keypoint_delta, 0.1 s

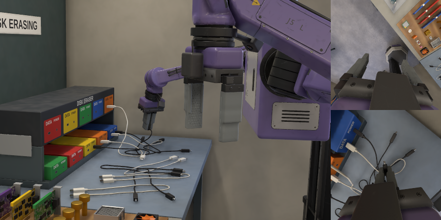R -64 349 1769, -16 96 23, 83 0 56, 11. L 73 132 674, 0 100 0, -43 0 90, 94. Base. Camera 1292, 0 16 99, 100 -2 0

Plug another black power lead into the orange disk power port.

R498491465500500486473500484 L500500500 B500500500
